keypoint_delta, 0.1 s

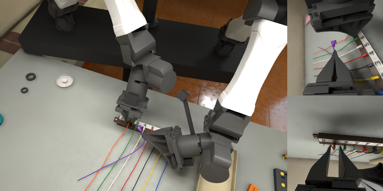R 24 569 287, -17 79 -59, 96 -1 -29, 20. L 65 523 220, -84 54 5, 42 59 70, 0. Camera 601, 10 83 56, 99 -11 0

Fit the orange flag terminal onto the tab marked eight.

R499500500515500496485500505 L500500500500500500500500500
